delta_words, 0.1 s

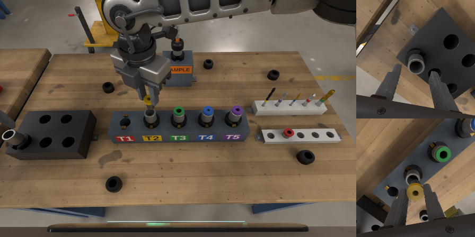R -73 335 278, 1 100 0, 87 -1 -48, 26. L -447 375 212, 0 100 0, 86 0 51, 47. Base. Head 0 57. Camera 515, 0 84 54, 100 0 0

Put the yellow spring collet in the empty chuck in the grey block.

R left 6 down 11 away 2 tipaway 0 close 26 L right 1 up 1 tipaway 0 B500500500 E500500
